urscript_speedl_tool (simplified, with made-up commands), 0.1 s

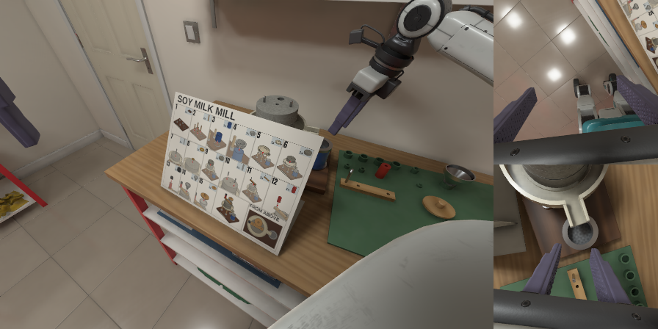R 258 292 470, -17 96 20, 75 -1 66, 46. L -300 119 143, 0 100 0, 87 0 50, 128. Base. Head -30 43. Camera 492, 0 68 73, 100 0 0

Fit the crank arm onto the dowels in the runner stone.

right: speedl(in_tool([-0.231, 0.043, 0.069, 0.12, -0.13, -0.61]), a=5)
right: rq_move(164)
left: speedl(in_tool([0.000, 0.000, 0.000, 0.00, 0.00, 0.00]), a=5)
left: rq_move(0)
set_base([0.000, 0.000, 0.00])
set_head([0.00, 0.00])
